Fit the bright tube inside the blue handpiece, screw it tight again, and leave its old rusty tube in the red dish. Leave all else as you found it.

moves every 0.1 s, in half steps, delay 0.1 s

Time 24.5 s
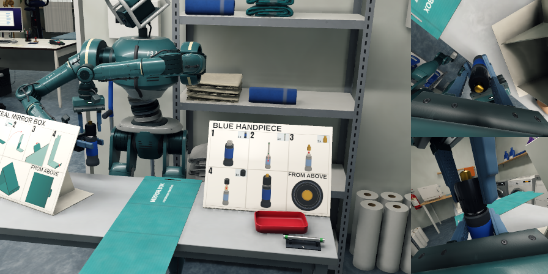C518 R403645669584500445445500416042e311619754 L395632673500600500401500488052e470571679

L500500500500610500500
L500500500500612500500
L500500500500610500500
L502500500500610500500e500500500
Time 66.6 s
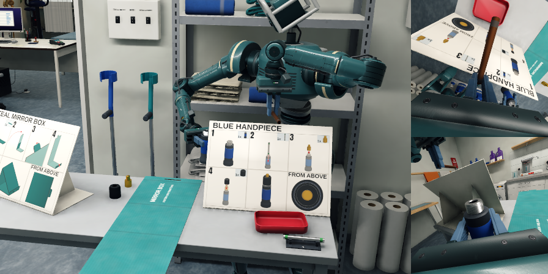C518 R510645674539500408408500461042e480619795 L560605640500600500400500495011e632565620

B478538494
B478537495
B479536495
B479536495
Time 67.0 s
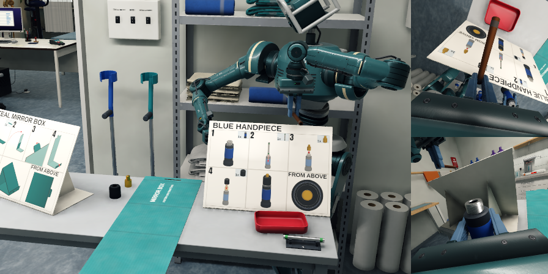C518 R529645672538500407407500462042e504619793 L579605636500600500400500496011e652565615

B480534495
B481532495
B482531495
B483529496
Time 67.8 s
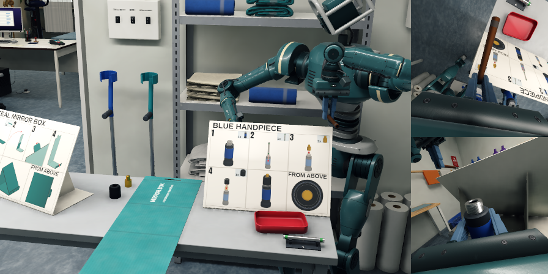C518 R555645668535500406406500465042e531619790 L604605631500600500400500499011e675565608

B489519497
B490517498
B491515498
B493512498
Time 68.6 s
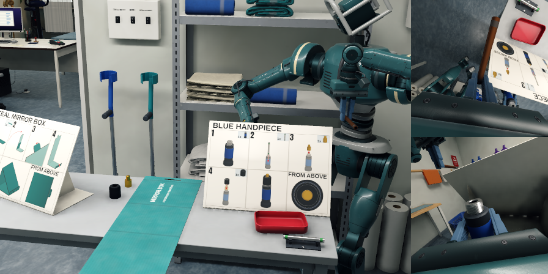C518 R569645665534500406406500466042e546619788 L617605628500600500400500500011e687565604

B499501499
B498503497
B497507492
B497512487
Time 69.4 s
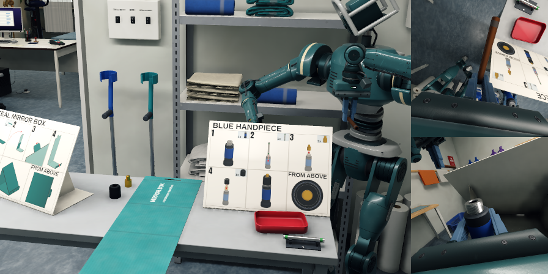C518 R572645667528500404404500472042e559619791 L619605627500600500400500507011e687565597

B492529467
B491532464
B491534461
B490536459
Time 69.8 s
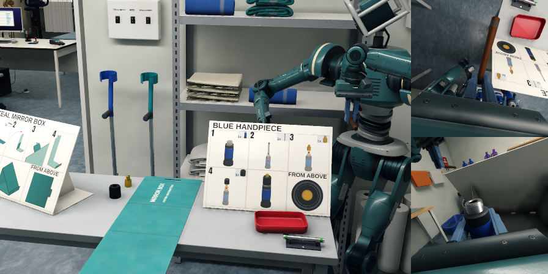C518 R578645669518500402402500482042e578619794 L620605625500600500401500516011e685565588

B490538457
B489539456
B489540455
B489540455
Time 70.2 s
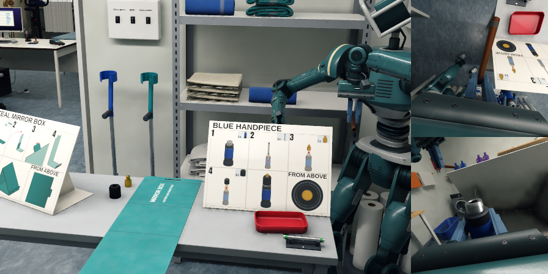C518 R585645671506500400400500494042e602619795 L621605622500600500404500529011e681565577

B489540454
B489539455
B490539456
B490537458
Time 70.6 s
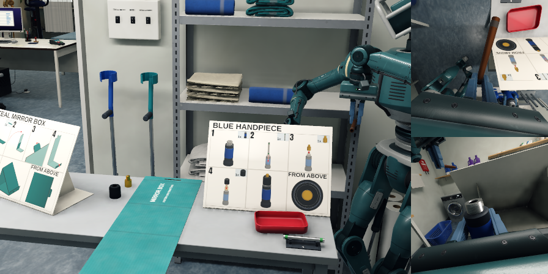C518 R592645672494500400400500506042e620619794 L622605619500600500408500540011e677565569

B490535460
B491533462
B492530465
B492528468
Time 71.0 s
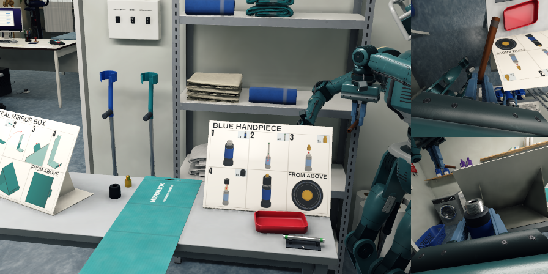C518 R600645673481500402402500519042e646619789 L623605616500600500414500552011e670565558

B493524472
B494521476
B495517481
B496514485
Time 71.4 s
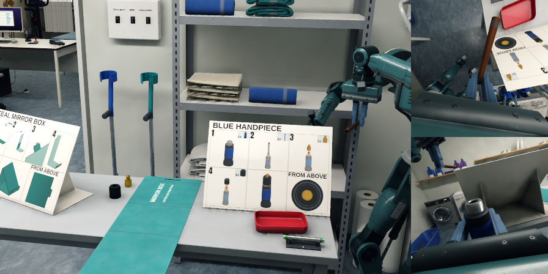C518 R604645672474500403403500526042e656619786 L623605614500600500418500558011e666565554

B497510489
B498505493
B499502497
B499503497
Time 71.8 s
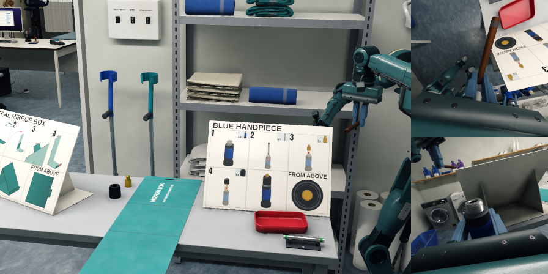C518 R606645672470500405405500530042e662619783 L623605613500600500420500561011e664565551

B498507492
B497512486
B497517482
B496521478
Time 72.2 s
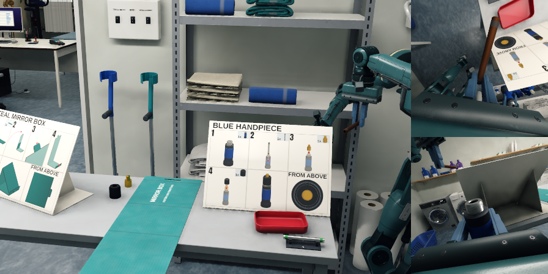C518 R608645672468500405405500532042e668619781 L622605612500600500422500563011e662565549

B495525473
B494528469
B494531466
B494533463
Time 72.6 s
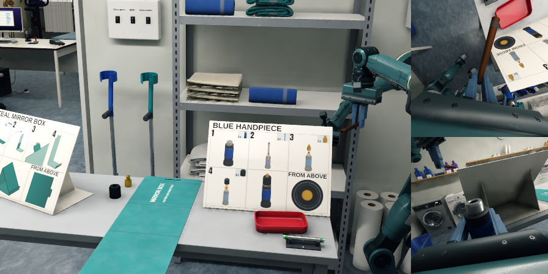C518 R612645670460500408408500540042e681619773 L622605610500600500428500569011e655565543

B493535461
B493537459
B493539457
B493539456
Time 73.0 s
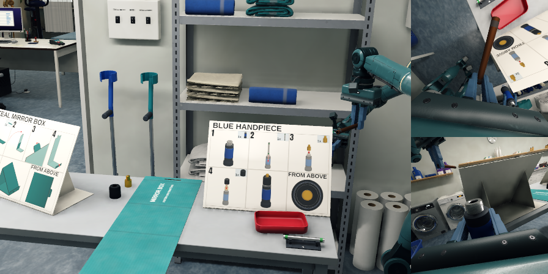C518 R617645668450500414414500550042e699619762 L620605606500600500436500577011e645565536

B492539457
B492539457
B493538458
B494537459
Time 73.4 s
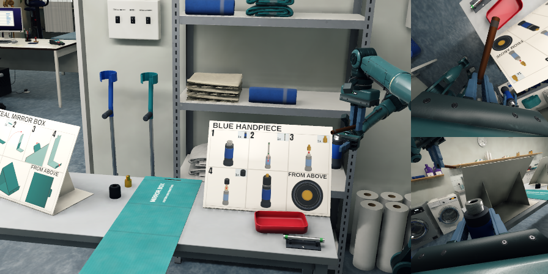C518 R622645665440500420420500560042e712619751 L618605603500600500445500584011e637565532

B494535461
B493533464
B494530467
B495527470
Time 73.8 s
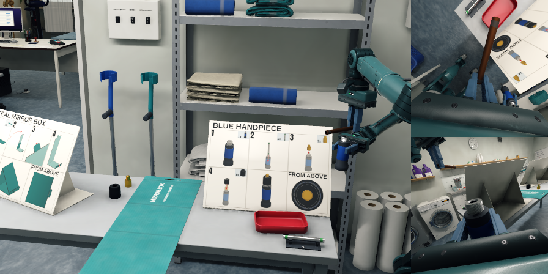C518 R627645661431500427427500569042e726619736 L615605601500600500455500589011e626565527

B495523474
B496519479
B497515483
B498511488
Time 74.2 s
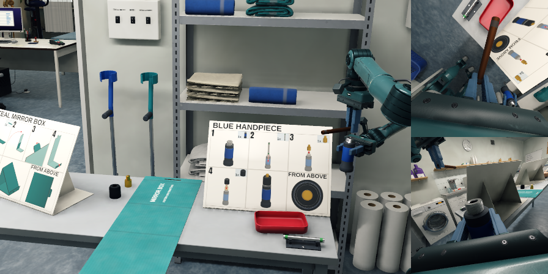C518 R629645658426500433433500574042e734619725 L614605599500600500462500593011e618565525

B498506493
hold
B499503499
B499507499
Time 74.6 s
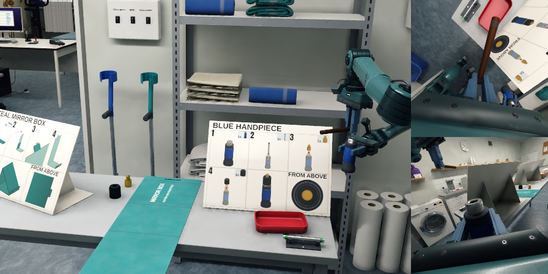C518 R630645657424500435435500576042e737619722 L613605598500600500465500594011e616565524

B497512498
B496516498
B495521497
B494524496
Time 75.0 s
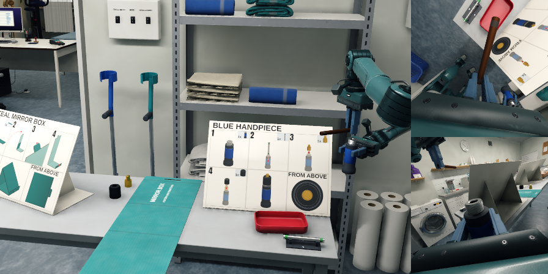C518 R630645652424500435435500576042e736619715 L612605594500600500465500594011e614565518

B493528496
B493531496
B492533495
B492535494
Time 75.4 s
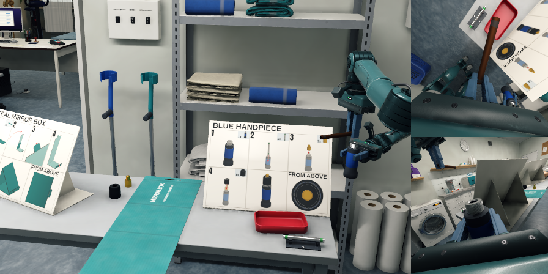C518 R628645641423500436436500577042e735619702 L610605583500600500466500594011e610565507

B491537494
B491538495
B490539495
B491539494
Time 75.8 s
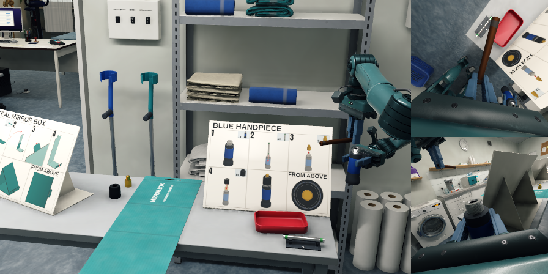C518 R626645627422500437437500578042e734619686 L606605569500600500468500595011e606565493

B491539494
B491537494
B491536495
B492534495
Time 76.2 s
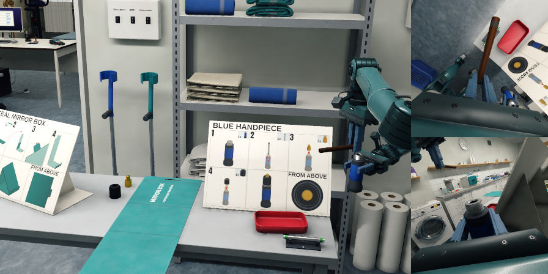C518 R623645614421500438438500579042e733619673 L603605556500600500469500595011e602565482

B493531495
B493528496
B494525497
B495522497
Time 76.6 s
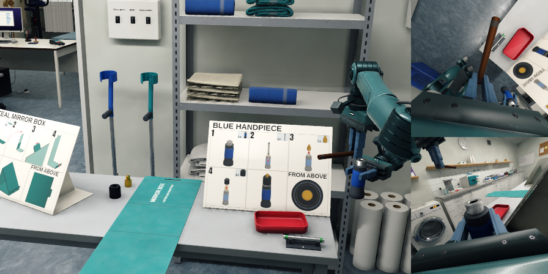C518 R621645602420500440440500580042e731619660 L600605544500600500471500596011e598565470

B496518497
B497513498
B498509499
hold
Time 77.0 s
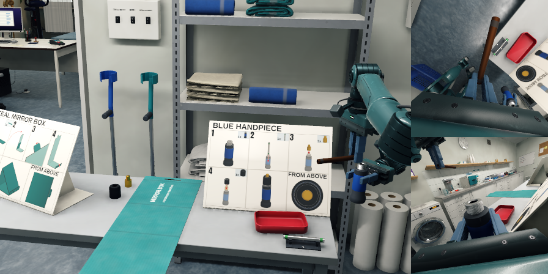C518 R619645594420500440440500580042e730619651 L598605537500600500471500596011e595565462

hold
hold
hold
hold
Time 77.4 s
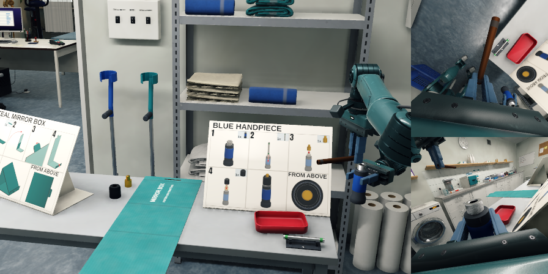C518 R619645594420500440440500580042e730619651 L598605536500600500471500596011e595565462

L481526535500508500500
L465554571500514500500
L457570590498518500500
L455568590500518502500
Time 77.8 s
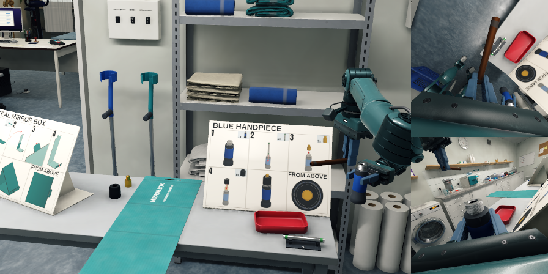C518 R619645594420500440440500580042e730619651 L593612546501600500478500597011e592568473

L456566588502518502500
L456566588502518502500
L455568590502518500500
L458566588502518500500
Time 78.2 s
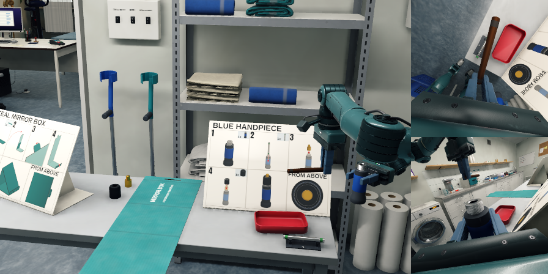C518 R619645593420500440440500580042e730619651 L583626564501600499491501600011e591575492

L459568582502518502500
L462570574502516502500
L471576558502512502500
L481578537502508502500
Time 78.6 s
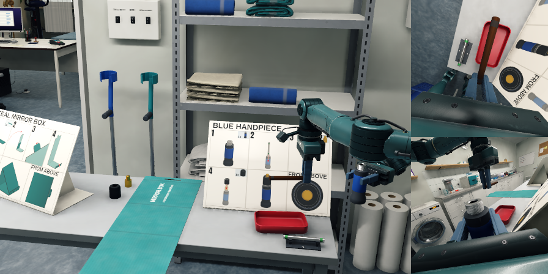C518 R619645594420500440440500580042e730619651 L575641581501600500503500600011e595583510

L491574517
L497564506
L500546502
L500530500
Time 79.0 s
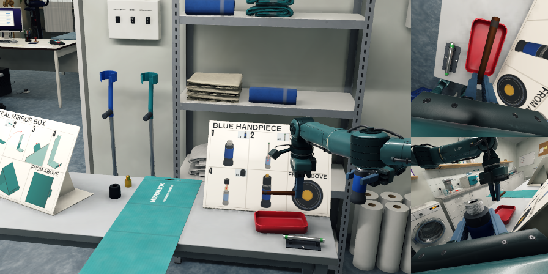C518 R619645593420500440440500580042e730619651 L573654584500600500505500600011e597589513

L500514500
L500506498
L500502500
hold
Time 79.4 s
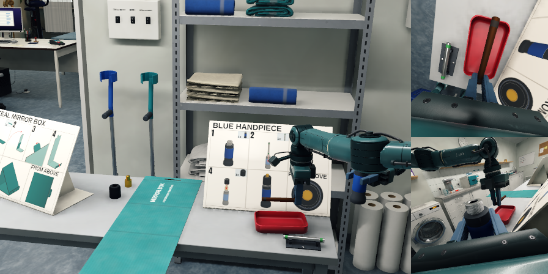C518 R619645594420500440440500580042e730619651 L573659584500600500505500600011e598592514

hold
hold
L504532501500500502500
L506566503499500504500
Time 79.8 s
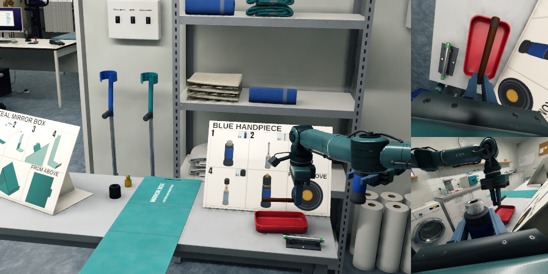C518 R619645594420500440440500580042e730619651 L573661584500600500505500600011e598593514

L506580503499500504500
L500568502
L500554500502500502500
L500538500
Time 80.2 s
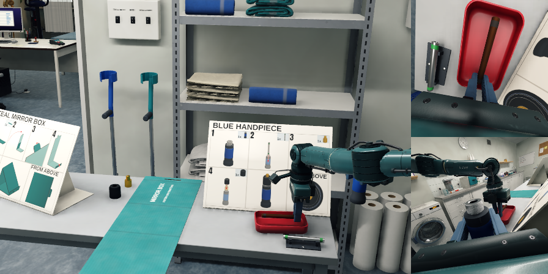C518 R619645594420500440440500580042e730619651 L574675585498600500505500600011e600599517

L500518500
L500506500
hold
hold
L502500500500500500514
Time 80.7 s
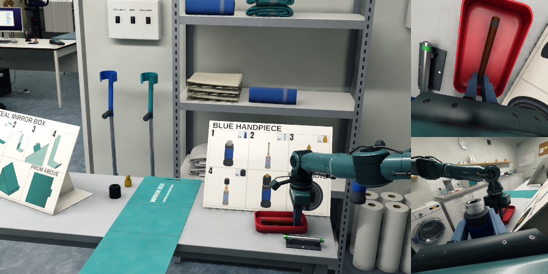C518 R619645594420500440440500580042e730619651 L574678585497600500505500600011e602602517

hold
hold
hold
L500492500
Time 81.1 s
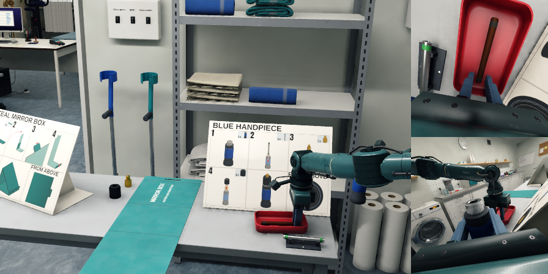C518 R619645594420500440440500580042e730619651 L574679585497600500505500600025e602602517

L500456498
L499420494500500500515
L504416476500504500500
L512436455498506498500
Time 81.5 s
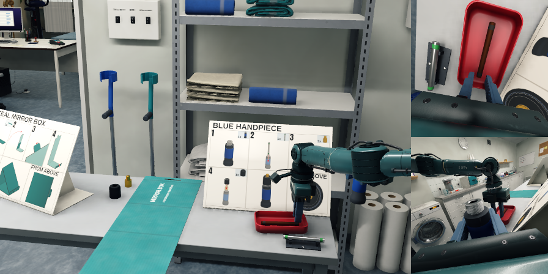C518 R619645594420500440440500580042e730619651 L574668584497600501505499600031e597595512

L519460426498508498500
L525478409499510496500e469474399
L525488407499510496500
L522490423499508496500
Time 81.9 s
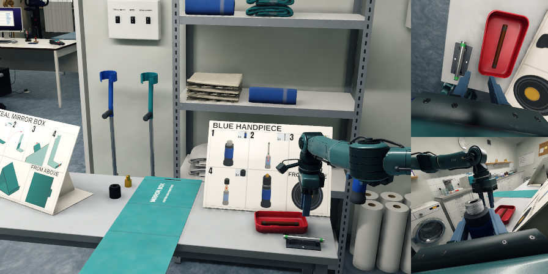C518 R619645594420500440440500580042e730619651 L578660571498600500511500599040e592590498

L516494446500506498500
L510498465500504498500
L506500481
L504500491
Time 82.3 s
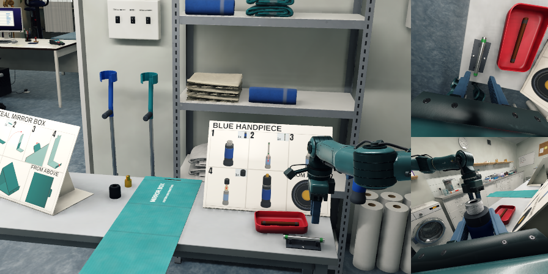C518 R619645594420500440440500580042e730619651 L581659559499600501516499599040e591588485

L501500496
L500500498
hold
hold
L513520498500500500488
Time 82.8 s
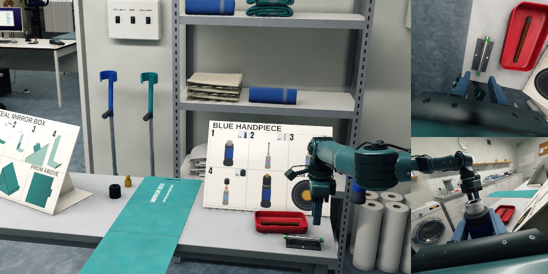C518 R619645594420500440440500580042e730619651 L581659557500600500516500599040e591588484

L525542496
L529554495
L525550496
L517546497
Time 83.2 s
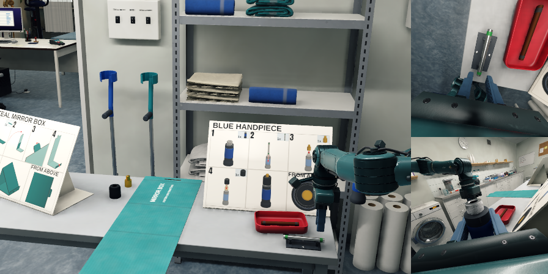C518 R619645594420500440440500580042e730619651 L586667557500600500516500599028e591593484

L510540500
L504536499
L500532498
L498520498
